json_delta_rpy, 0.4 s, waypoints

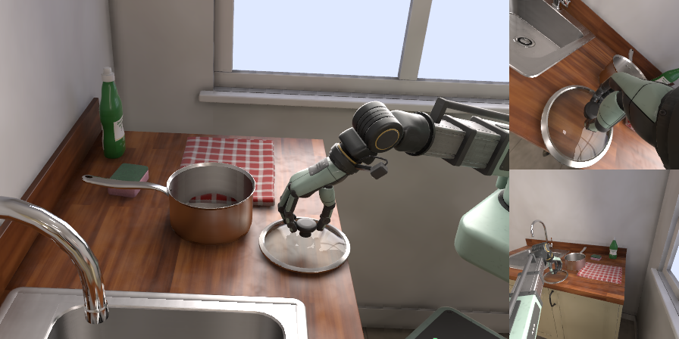R 275 588 55, 0 0 -100, 67 74 0, 35, tips 15 22 124, 21 72 126, 4 71 125, -12 71 122. Camera -269 1289 662, 61 -62 -49, -69 -72 4

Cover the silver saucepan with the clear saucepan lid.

{"arm": {"position": {"x": -0.6, "y": 0.3, "z": 0.1}, "grip": 0.19, "thumb": {"thumb_x": 1.9, "thumb_y": 21.6, "thumb_z": -6.0}, "index": {"index_x": -0.9, "index_y": -12.2, "index_z": -3.3}, "middle": {"middle_x": -0.1, "middle_y": -3.9, "middle_z": -2.2}, "ring": {"ring_x": 0.0, "ring_y": -2.3, "ring_z": 0.0}}}
